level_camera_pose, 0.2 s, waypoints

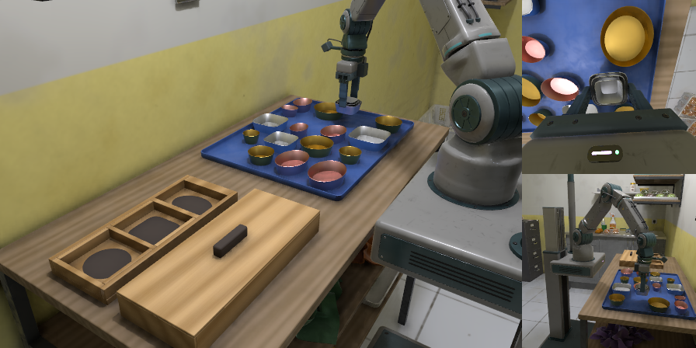R 262 454 1305, 0 100 0, 56 0 83, 68. Base. Camera 540, 0 48 88, 100 0 0
R565613576500600500556500583068 B500500500

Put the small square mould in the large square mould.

R554613567500600500556500583060
